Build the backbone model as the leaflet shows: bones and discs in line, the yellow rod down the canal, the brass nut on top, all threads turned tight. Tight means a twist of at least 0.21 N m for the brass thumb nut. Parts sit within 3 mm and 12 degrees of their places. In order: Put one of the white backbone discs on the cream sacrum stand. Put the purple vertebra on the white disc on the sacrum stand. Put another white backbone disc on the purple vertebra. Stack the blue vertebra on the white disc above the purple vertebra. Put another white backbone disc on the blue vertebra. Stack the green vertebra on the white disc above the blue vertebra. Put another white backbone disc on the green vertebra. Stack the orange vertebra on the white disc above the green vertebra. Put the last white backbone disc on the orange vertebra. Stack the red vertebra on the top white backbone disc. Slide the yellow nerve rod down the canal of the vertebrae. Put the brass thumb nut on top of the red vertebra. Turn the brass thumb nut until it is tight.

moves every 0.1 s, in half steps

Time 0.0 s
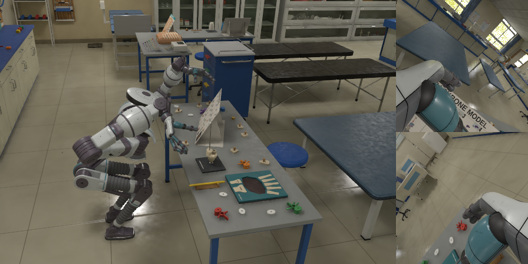C528 R497727660591535478463543417119t521486652i530630654m506630655e369736641 L520717859537536414410491458119t521513652i530370654m506370654e436784958

hold
Li499500500m500502500
Li497500500m500524498
Li494500500m500554482
Li493500499m502566454
Lm503548448
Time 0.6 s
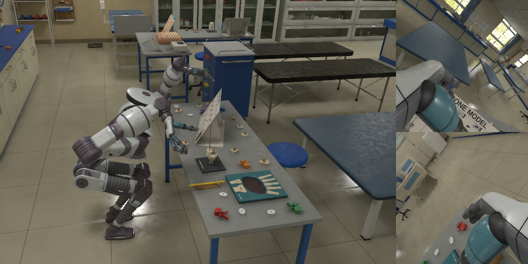C528 R497726660591535478463543417119t521486652i530630654m506630655e369736641 L520717859537536414410491458090t521514652i523373654m507435623e436784958

Lm502521463
hold
Lm500502492
Lm500500494
R500498500
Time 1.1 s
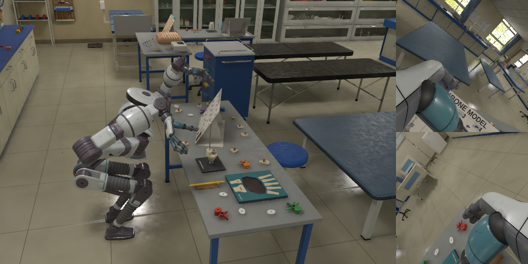C528 R497726660591535478463543417119t521486652i530630654m506630655e369736641 L520717859537536414410491458083t521514652i522375654m508446594e436784958

R500494500e495490504 L500502500e496498501
R499486498e493480504 Le489496502
R497478500e491472505 Le484492503
R497472500e494466502 Le479488503
R498468501e494460502 L502502499e474486504
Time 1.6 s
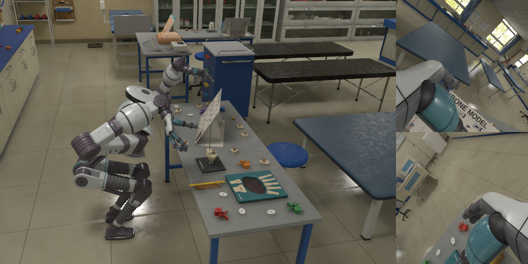C528 R497722660591535478463543417119t521486652i530630654m506630655e368731642 L520717859537536414410491458084t521514652i522375654m508445593e433782958

R500462500e494452500 Le469482504
R499460498e494448500 Le464480505
R499456498e495446497 Le460476506
R498454501e496444498 Le459474504
R498454501e496444498 Le460472503
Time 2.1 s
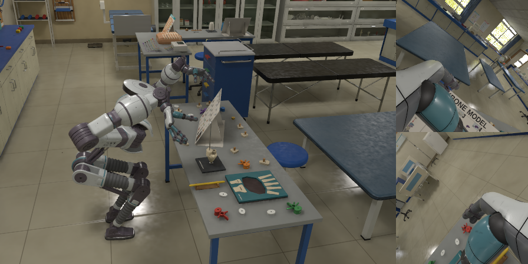C528 R496711660591535478463543417119t521486652i530630654m506630655e366718642 L520717859537536414410491458084t521514652i522375654m508445593e425777960

R500456500e497444497 Le460472503
R500458500e496444495 Le460470503
R503460500e499444496 L500500500e459468501
R501464502e499448496 Le463468503
R503470500e500458497 Le470474502
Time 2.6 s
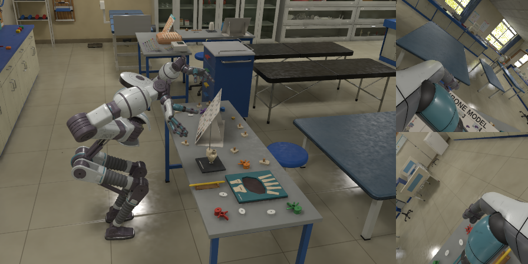C528 R497701660591535478463543417119t521486652i530630654m506630655e366704641 L520717859537536414410491458084t521514652i522375654m508445593e415769960

R501478502e499466498 L500500500e479480500
R503484500e499474498 L500498500e484484500
R503490500e498482501
hold
hold
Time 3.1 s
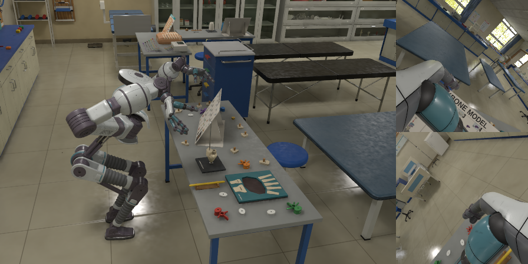C528 R497698660591535478463542417119t521486652i530630654m506630655e366698641 L520717859537536414410491458084t521514652i522375654m508445593e411766960

hold
hold
hold
R500498500
R500496500 L500500500
R500494500e497492500 Le493494501
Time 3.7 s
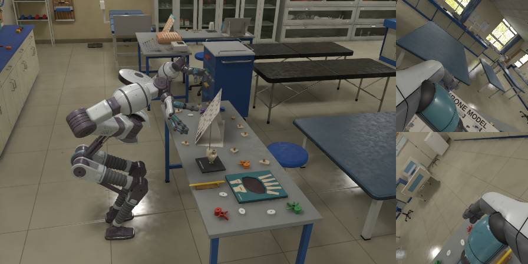C528 R497698660591535478463543417119t521486652i530630654m506630655e366698641 L520717859537536414410491458084t521514652i522375654m508445593e412766960

R497490500e497488500
R497488500e499484498 Le487490501
R497486500e499484498 L500502500e489490499
R500484500e499480498 Le486488499
R500480500e499476498 L501502502e484484500
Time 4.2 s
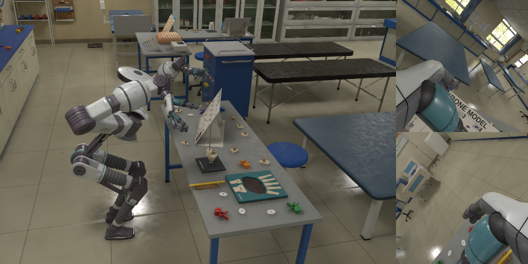C528 R497694660591535478463543417119t521486652i530630654m506630655e365694641 L520717859537536414410491458084t521514652i522375654m508445593e409763960

R500478500e500474497 Le482482500
R500476500e500472497 Le482480500
R500474500e500468497 Le479478500
R500472500e499466496 Le479476500
R498470501e499464496 Le476472500
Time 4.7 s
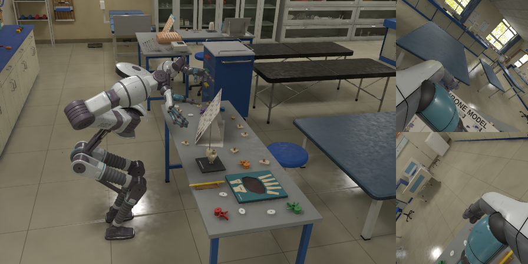C528 R497687660591535478463543417119t521486652i530630654m506630655e365686640 L520717859537536414410491458084t521514652i522375654m508445593e404758960

R498468501e499462496 Le476472500
R500466500e499460496 Le476470500
R500462500e499458496 Le476468500
R500462500e502456496 Le476466500
R500460500e500456494 Le476466500
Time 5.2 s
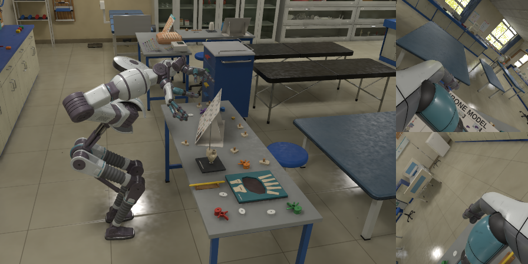C528 R496678660591535478463542417119t521486652i530630654m506630655e365676639 L520717859536536414410491458084t521514652i522375654m508445593e398750960

R502460499e500454494 Le477464498
R502456499e500452497 Le477464498
R500454500e500452497 Le477464498
R498454501e500454497 Le480464499
R500454500e500454497 Le482466497
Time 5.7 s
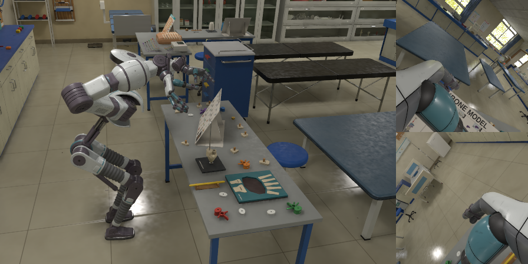C528 R496667660591535478463543417119t521486652i530630654m506630655e366664639 L520718859536536414410491458084t521514652i522375654m508445593e392741960

R500452500e500454497 Le483466499
R500450500e500454497 Le483466499
R500452500e502454499 Le485466498
R500454500e499454498 Le485466498
R500456500e500456497 L501502502e486466499
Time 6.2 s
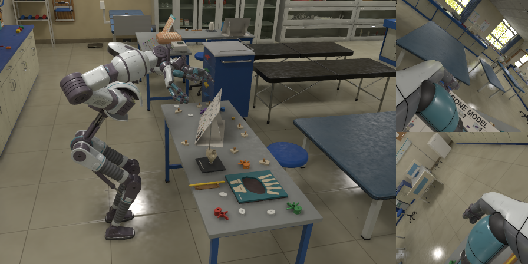C528 R497655660591535478463542417119t521486652i530630654m506630655e366653638 L520718859536536414410491458084t521514652i522375654m508445593e388733959

R500456500e500456497 Le487466498
R500454500e500456497 Le487468498
R500456500e500456497 Le487468498
R500456500e500456497 Le489466496
R500458500e500456497 Le489466496
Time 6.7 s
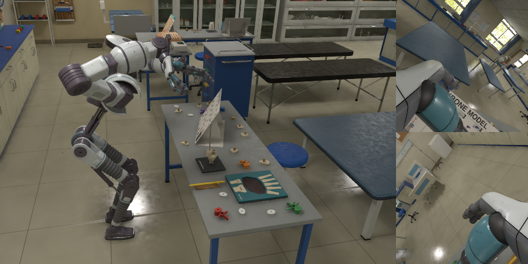C528 R496645660591535478463543417119t521486652i530630654m506630655e366641638 L520718859536536414410491458084t521514652i522375654m508445593e385725959

R500456500e500454497 Le490466498
R500454500e500454497 Le492468497
R500452500e500454497 Le492468497
R500456500e500456497 Le492468497
R500458500e500456497 Le493470495
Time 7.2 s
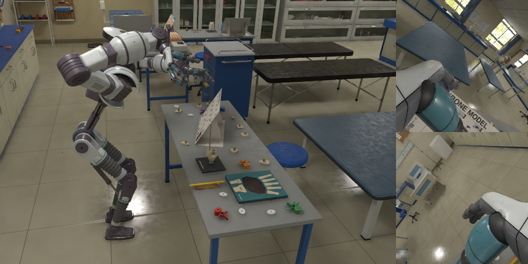C528 R496634660591535478463543417119t521486652i530630654m506630655e366630637 L520718859536536414410491458084t521514652i522375654m508445593e383717958

R500458500e499456496 Le493470495
R500456500e499454496 Le493470495
R500458500502500499500e499454496 Le492470494
R500456500e499452496 Le493470492
R497454500e499452496 Le493470492
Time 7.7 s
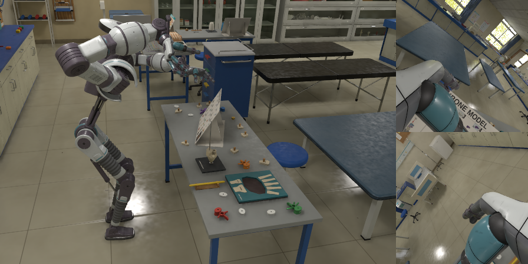C528 R497623660591535478464543418119t521486652i530630654m506630655e366618637 L520718859536536414410491458084t521514652i522375654m508445593e381709957

R497454500e499450496 L501500502e493470492
R499456498e500450494 L501500502e492470491
R500458500499500498500e500448494 Le494468490
R500462500e501448492 Le494468490
R500464500e501448492 Le492466488
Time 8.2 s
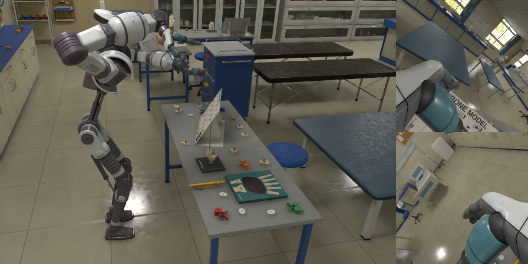C528 R496611660591534478464543417119t521486652i530630654m506630655e367606635 L520718859536536414410491458084t521514652i522375654m508445593e379702954

R499464498e501450492 L500500500500498500500e492468488
R497466500e500456494 L500498500e494474490
R498470501e502462496 Le494480490
R501474502e500464497 Le495480491
R500474500e500466497 Le495480491
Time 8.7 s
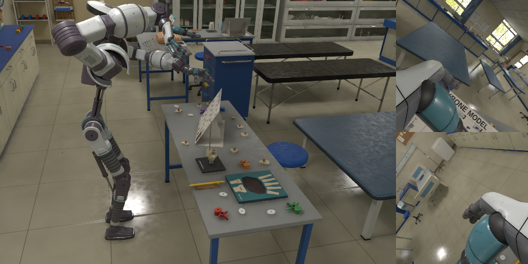C528 R496604660591534478464543417119t521486652i530630654m506630655e367594634 L520718859537535414410491458084t521514652i522375654m508445593e377695952

R500478500e500470497 L500496500e496482493
R500480500e500476497 Le496486493
R500484500e500478500 Le498488494
R500484500e499480498
R500486500e500482500 L501496502
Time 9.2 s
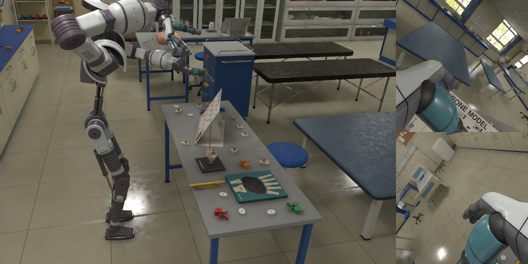C528 R496600660591534477464543417119t521486652i530630654m506630655e367588634 L520718859537536414410491458084t521514652i522375654m508445593e376692950

R501488502e500486500
R503494500501500502500e501490502 L500496500
Re501496502
R500498500 L500496500
R500500500
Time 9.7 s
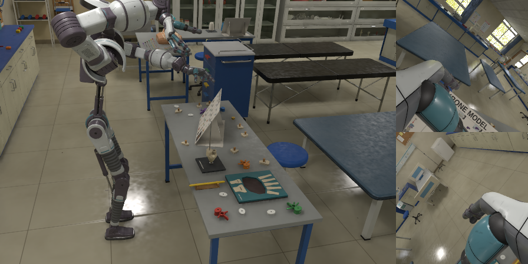C528 R497599660591535478463543418119t521486652i530630654m506630655e368585634 L520718859537536414410491458084t521514652i522375654m508445593e376690949

hold
hold
hold
R498498501498500501500 L491506511500500497500t500497501i499504501
L483518523499500493500t500494501i499507500
L469532540501498492500t500491501i500510500
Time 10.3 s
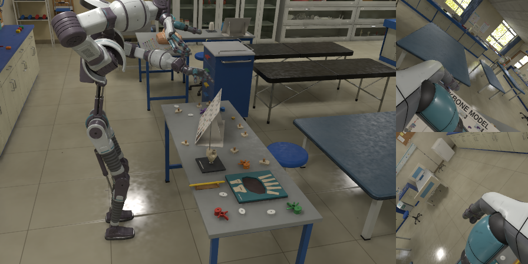C528 R497599660591536477463542417119t521486652i530630654m506630655e368585634 L519719861537535414410492458078t522511653i521379655m508445593e374690950

L461538550501496492500t500489500i500509499
L454542556502494496500t500489500i500509500
L452546558502494496500t500489500i500509500
L455546558503492497500t500490500i500510495
L457548554503490497500t500490499i501510489
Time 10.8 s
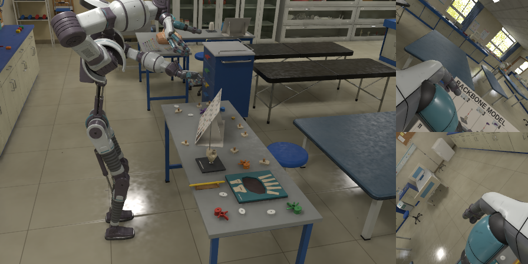C528 R497599660591535478463542417119t521486652i530630654m506630655e368585634 L509729873542534416411497454056t522496653i521393655m508445593e358691951

L460544551503490497500t500490494i502510485
L460544551504490499500t502488486i503509486
L460542551504488499500t502489482i501504492
L458544550506486500500i501503496
L455548552504486502500t500496493i500503499
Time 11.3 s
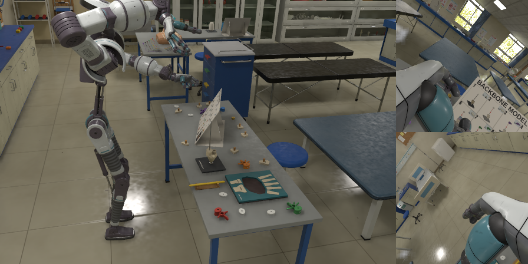C528 R497599660591535478463542417119t521486652i530630654m506630655e368585634 L498741888551537423417500445030t524477636i524408636m508445593e342698947

L453552559505484503500t500497498
L450556565508482503500t500497499i500502500
R500498500500500500500 L444560567510480505500t500500501i500502499e426534464
L441562570508480506500t501497500i501506498m500501497
L441564572509478508500t500499500i500499500m500501500
